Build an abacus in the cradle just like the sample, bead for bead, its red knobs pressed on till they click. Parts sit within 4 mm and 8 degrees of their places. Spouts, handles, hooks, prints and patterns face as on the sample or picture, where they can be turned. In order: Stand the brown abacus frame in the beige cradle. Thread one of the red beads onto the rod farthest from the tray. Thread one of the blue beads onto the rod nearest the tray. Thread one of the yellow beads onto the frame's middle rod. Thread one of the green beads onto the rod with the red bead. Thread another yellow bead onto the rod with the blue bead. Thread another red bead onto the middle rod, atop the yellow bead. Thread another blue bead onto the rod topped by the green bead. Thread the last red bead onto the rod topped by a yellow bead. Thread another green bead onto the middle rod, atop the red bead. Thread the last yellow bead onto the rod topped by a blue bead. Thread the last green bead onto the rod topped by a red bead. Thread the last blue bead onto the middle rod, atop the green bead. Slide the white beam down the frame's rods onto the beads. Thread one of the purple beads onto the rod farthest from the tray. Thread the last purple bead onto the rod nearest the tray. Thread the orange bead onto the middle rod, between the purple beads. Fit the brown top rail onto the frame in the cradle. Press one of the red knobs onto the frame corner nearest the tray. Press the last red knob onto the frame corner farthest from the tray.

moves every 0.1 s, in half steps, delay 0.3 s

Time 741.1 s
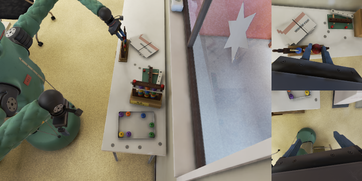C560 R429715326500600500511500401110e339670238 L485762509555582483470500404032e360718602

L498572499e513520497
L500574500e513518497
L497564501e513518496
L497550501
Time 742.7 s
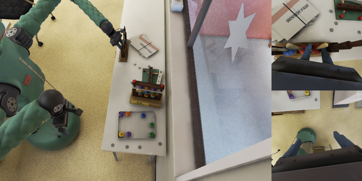C560 R429715327500600500511500401110e339670238 L485790509555582483470500404032e362724602

Le513460488
Le513456487
Le514456485
Le515454483
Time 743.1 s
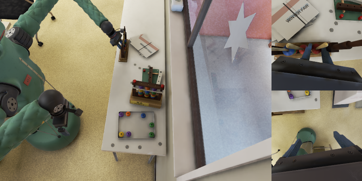C560 R430715327500600500511500401110e339670238 L485790509555582483470499404032e363716600

Le516454481
Le517452479
Le518450478
Le519450476
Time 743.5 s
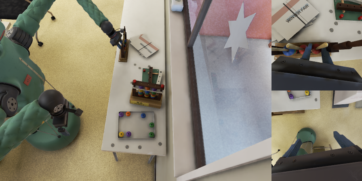C560 R430715327500600500511500401110e339670238 L485790509555582483470500404032e364706598

Le517448475
Le515462479
hold
hold
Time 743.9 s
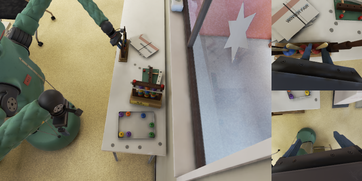C560 R430715326500600500511500401110e339670238 L485790509555582483470499404032e366696594

hold
L497498501500500500510
L497496501500500500505
hold
hold
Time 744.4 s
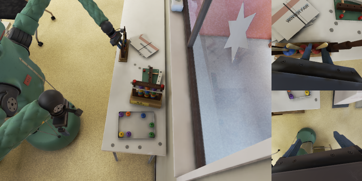C560 R430715326500600500511500401110e339670238 L485790509555582483470500404032e367691592

L498498499
hold
L498494499
L497484501e501506503
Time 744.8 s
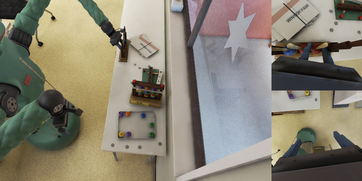C560 R430715326500600500511500401110e339670238 L485790509555582483470500404037e366691592

L489476504e488520514
L468474511e464544531
L450474511e452562538
L444478501e455566536
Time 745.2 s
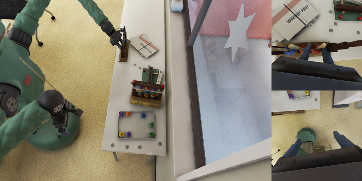C560 R430715326500600500511500401110e339670238 L485788509555582483470500404037e366691592

L446484478e474560525
L454488444e509550509
L462492411500498500500e546524489
L468494386500496500500e582490465
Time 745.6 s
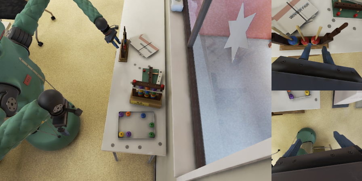C560 R429714327500600500511500401110e339670238 L474783510555582483471500404037e355703601

L478496375500494500500e604466449
L484496371500492500500e619458432
L489498369500490500500e628462419
L498500374500490500500e629472408
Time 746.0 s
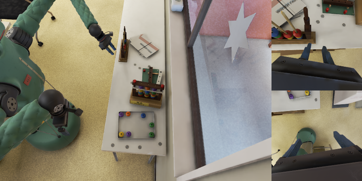C560 R430715327500600500511500401110e339670238 L467782489555582484473500404037e363708599

L507500369500490500500e632476396
L515500371498490499500e626480386
L522500375498490499500e615486381
L529502380500492500500e605496380
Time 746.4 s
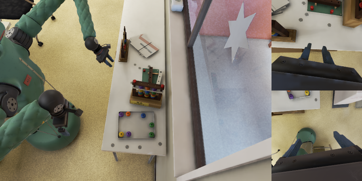C560 R430715326500600500511500401110e339670238 L466782460556582489480500402037e389700582

L536504379500490500500e598496370
L543504383498490499500e587502371
L547504383499490497500e579508369
L555504386499490497500e570516374
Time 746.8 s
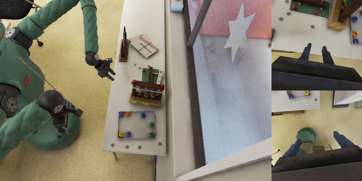C560 R430715326500600500511500401110e339669238 L472783433556582493488500401037e415696556

L560506389500492500500e561522374
L569506394500492500500e552524378
L573506398498490499500e545528379
L578508407498490499500e538532385
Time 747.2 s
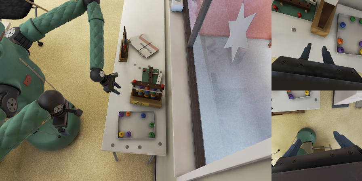C560 R430715326500600500511500401110e339669239 L483785406557582498496500400037e431696528

L586508409499490497500e533538385
L593508417499490497500e528544386
L597510423498492499500e521544390
L601508432498494499500
